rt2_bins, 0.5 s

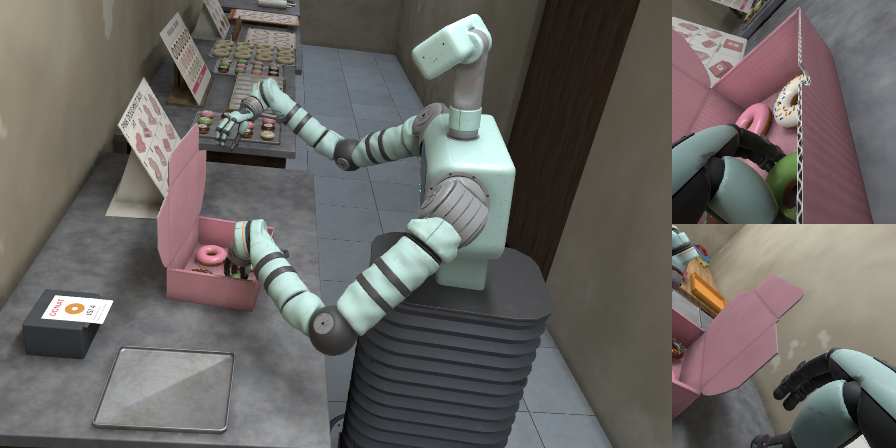R 597 -290 1018, 24 44 -87, 42 76 50, 35, tips 13 16 104, 18 63 105, 4 63 105. L 483 55 822, 0 0 -100, -54 84 0, 60, tips 12 -2 105, 18 -75 106, 3 -75 105. Base. Camera 255 1302 1676, 1 -88 -47, -99 -8 13

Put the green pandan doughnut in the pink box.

0 123 185 185 123 136 60 148 128 129 128 128 128 128 128 128 128 128 128 146 128 128 128 46 127 138 128 128 120 128 128 123 128 128 128 128
